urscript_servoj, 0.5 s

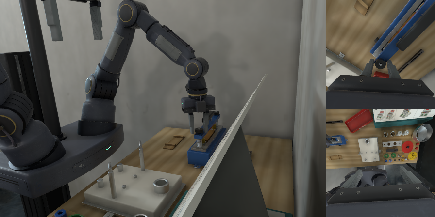R joints -36 5 -8 75 -18 108 23, 360 -182 478, 0 0 -100, 0 -100 0, 110. L joints -25 40 -29 94 -2 50 127, 498 192 135, 0 0 -100, 83 56 0, 39. Torso joints 551. Base. Camera 764 -595 445, -44 86 -26, 90 44 -7
servoj([-0.6223, 0.0942, -0.1401, 1.3129, -0.3124, 1.8886, 0.4060]) # right
rq_move(0) # right
servoj([-0.4329, 0.6905, -0.5083, 1.6455, -0.0432, 0.8761, 2.2166]) # left
rq_move(165) # left
set_torso([0.551])
set_base([0.000, 0.000, 0.0000])

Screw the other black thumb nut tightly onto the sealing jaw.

servoj([-0.5500, 0.7436, -0.6895, 1.6428, 0.1246, 0.8853, 2.7878]) # left
rq_move(204) # left
set_base([0.000, 0.000, 0.0002])
